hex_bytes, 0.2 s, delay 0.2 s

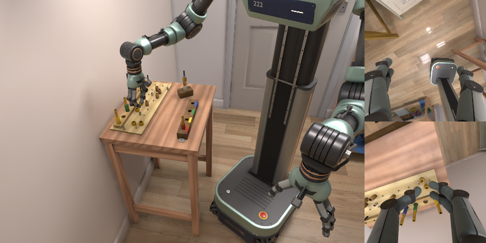R -232 696 965, -3 100 -6, -53 -6 -84, 15, tips 0 -16 145, 12 15 146, -12 16 147. L 256 626 375, 0 100 0, -72 0 69, 126, tips 0 75 145, 12 -74 147, -12 -74 147. Base. Camera 850, -4 65 76, 100 6 0

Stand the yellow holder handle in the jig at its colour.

6358E28607F47F08F0E0C800800800800800800800800800800800800800800800000800800800800800800800800800800800800
